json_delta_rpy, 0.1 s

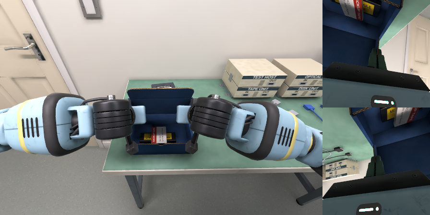R 555 -106 143, 74 -2 -67, 5 100 3, 2. L 553 97 144, 74 3 -68, -7 100 -3, 2. Base. Head -1 42. Camera 207 -1 488, 74 -1 -67, -1 -100 0

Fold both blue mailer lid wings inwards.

{"right": {"position": {"x": -4.6, "y": -0.2, "z": -6.0}, "rotation": {"roll": 0.1, "pitch": -4.4, "yaw": 0.1}, "grip": 0.00}, "left": {"position": {"x": -4.9, "y": -0.2, "z": -6.0}, "rotation": {"roll": 0.4, "pitch": -4.4, "yaw": 0.0}, "grip": 0.00}}
